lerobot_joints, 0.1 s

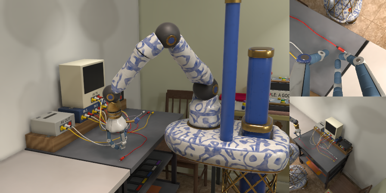R joints -68 39 -37 114 22 42 -67, 385 222 65, -1 -18 -98, 6 98 -18, 22, tips 0 -34 147, 10 6 147, -10 6 147. Torso joints 542. Base. Camera -211 1329 608, 38 -89 -25, -92 -39 -2
{"j1.pos": -68.4, "j2.pos": 39.1, "j3.pos": -36.5, "j4.pos": 113.6, "j5.pos": 21.6, "j6.pos": 42.4, "j7.pos": -66.7, "grip.pos": 15, "thumb_x.pos": 0.0, "thumb_y.pos": -34.2, "thumb_z.pos": 146.7, "index_x.pos": 10.0, "index_y.pos": 5.7, "index_z.pos": 146.7, "middle_x.pos": -9.7, "middle_y.pos": 5.8, "middle_z.pos": 146.7, "t1.pos": 542.2, "forward.pos": 0.0, "left.pos": 0.0, "turn_left.pos": 0.0}

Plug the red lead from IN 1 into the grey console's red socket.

{"j1.pos": -68.1, "j2.pos": 39.2, "j3.pos": -36.2, "j4.pos": 114.2, "j5.pos": 21.6, "j6.pos": 41.5, "j7.pos": -67.5, "grip.pos": 15, "thumb_x.pos": 0.0, "thumb_y.pos": -34.3, "thumb_z.pos": 146.9, "index_x.pos": 9.8, "index_y.pos": 6.4, "index_z.pos": 146.2, "middle_x.pos": -9.7, "middle_y.pos": 5.7, "middle_z.pos": 146.8, "t1.pos": 542.2, "forward.pos": 0.2, "left.pos": 0.0, "turn_left.pos": 0.0}
